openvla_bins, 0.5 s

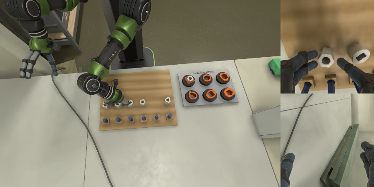R -408 -83 578, -12 97 20, -15 19 -97, 126, tips 0 -75 146, 12 74 147, -12 74 147. L -117 53 724, 2 35 94, 98 16 -8, 37, tips 0 28 145, 12 -27 147, -12 -26 147. Base. Camera 742, -6 -35 -93

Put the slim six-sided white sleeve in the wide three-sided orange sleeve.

128 128 128 128 128 128 255 128 128 128 128 128 128 128 128 128 128 128 128 128 128 128 55 128 126 129 128 133 128 128 132 128 128 128 128
